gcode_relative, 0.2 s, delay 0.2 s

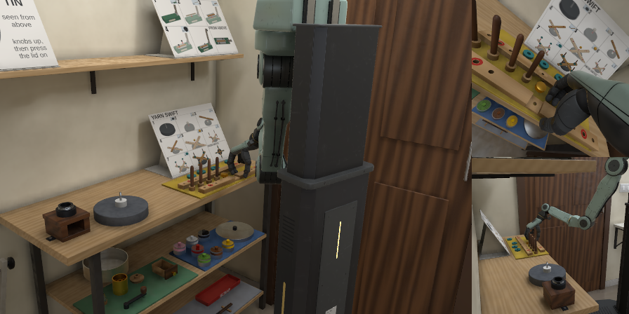R 593 -279 852, 0 0 -100, 98 22 0, 42, tips 20 26 149, 31 87 150, 9 87 150, -13 48 79. Base. Camera -822 855 1504, 75 -59 -30, -61 -79 2

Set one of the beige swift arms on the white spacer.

G91 G1 X0.0 Y0.0 Z0.0 A0.0 B0.0 C0.0 S41.5
M100 (thumb) -0.2 1.4 0.0
